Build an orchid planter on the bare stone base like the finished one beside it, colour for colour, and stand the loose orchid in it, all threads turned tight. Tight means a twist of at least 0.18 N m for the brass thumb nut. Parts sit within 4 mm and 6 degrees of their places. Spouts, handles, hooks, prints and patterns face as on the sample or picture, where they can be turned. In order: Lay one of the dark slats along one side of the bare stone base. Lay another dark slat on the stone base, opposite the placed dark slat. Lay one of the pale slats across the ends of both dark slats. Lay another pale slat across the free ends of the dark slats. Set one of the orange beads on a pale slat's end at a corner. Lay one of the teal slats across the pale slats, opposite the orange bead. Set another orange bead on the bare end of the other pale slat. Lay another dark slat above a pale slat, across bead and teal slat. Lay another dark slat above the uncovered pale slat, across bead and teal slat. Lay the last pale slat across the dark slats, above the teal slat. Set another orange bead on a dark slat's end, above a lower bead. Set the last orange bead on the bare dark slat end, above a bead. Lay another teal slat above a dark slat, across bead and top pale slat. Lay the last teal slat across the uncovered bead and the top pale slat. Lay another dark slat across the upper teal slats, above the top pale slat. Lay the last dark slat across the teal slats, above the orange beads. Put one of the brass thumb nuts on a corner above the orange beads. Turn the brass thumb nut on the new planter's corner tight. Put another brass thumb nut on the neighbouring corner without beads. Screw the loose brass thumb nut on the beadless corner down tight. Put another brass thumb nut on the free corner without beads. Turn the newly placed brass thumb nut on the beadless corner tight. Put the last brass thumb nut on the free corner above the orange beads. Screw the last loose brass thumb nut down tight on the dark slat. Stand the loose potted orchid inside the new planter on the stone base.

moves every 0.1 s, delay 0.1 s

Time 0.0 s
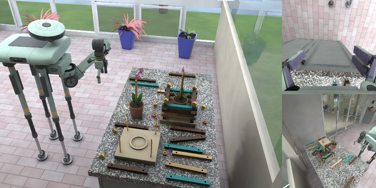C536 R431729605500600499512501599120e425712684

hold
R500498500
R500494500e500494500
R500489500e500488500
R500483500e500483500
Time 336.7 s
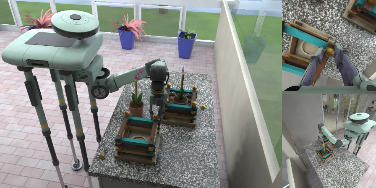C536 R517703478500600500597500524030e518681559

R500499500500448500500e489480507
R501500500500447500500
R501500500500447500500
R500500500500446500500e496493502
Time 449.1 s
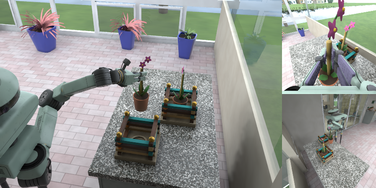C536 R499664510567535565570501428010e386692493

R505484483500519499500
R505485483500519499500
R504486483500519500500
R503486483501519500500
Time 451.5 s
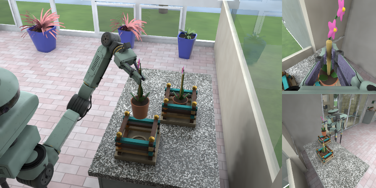C536 R497642468553534422417500444010e421695488

R497522489500516500500
R498529491501512500500e504519503
R499540495500507500500e492531510
R499547499e488544511
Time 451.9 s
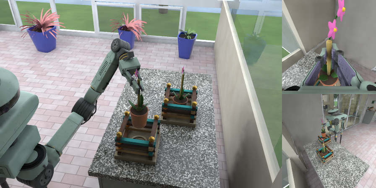C536 R496650464536534413408500461010e426700487

R499548501e491543509
R500544501
R499532500
R499521500
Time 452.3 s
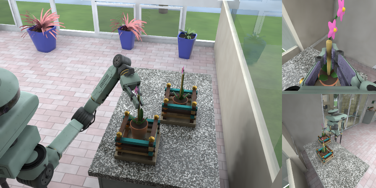C536 R496672463535534412407500463010e422719491

R499511501
R500504501
R500501500
hold
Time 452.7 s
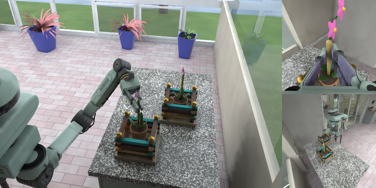C536 R496677463535534413407500463010e421724491

hold
hold
R499504500
R498509499
R499511500
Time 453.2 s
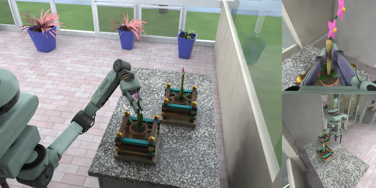C536 R496678463534534413407500463010e421725491

R500511500
R500509500
R500505500
R499503500
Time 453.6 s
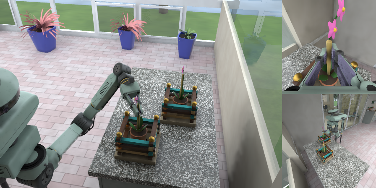C536 R496683463534534413407500463010e419729491

R499502500
hold
hold
R500502500500500500531
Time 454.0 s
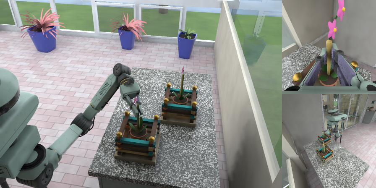C536 R495683463535534413407500463010e419730491

hold
hold
hold
hold
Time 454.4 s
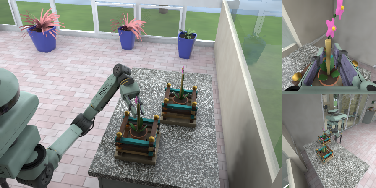C536 R495684463535534413407500463029e419730491

hold
R500499501
R498497507
R494494514
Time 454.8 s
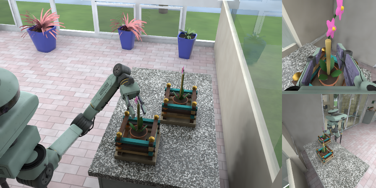C536 R495683463535534413407500463042e419730491

R489489524e489480505
R487485530e486471506
R485483534
R486484532e485465503
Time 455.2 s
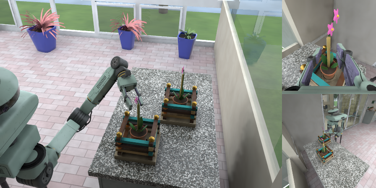C536 R491678475535534413407500463042e416722493

R489486525e485464503
R492489517
R497494509
R500498504
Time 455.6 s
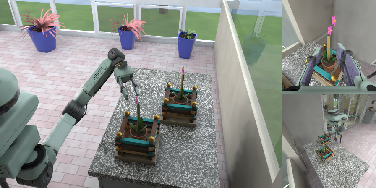C536 R487673484535534413407500463042e411709494

R500499501
hold
hold
hold
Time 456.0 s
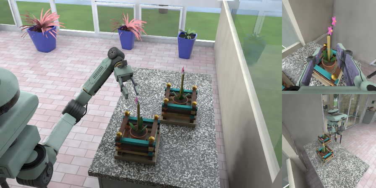C536 R487672485535534413407500463042e412708494

hold
hold
hold
hold
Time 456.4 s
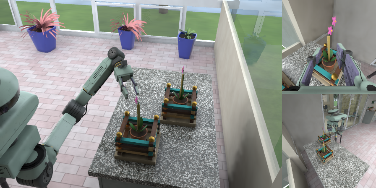C536 R487672485535534413407500463042e412708494

hold
hold
hold
hold
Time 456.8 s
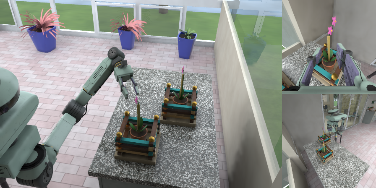C536 R487672485535534413407500463042e412708494

done
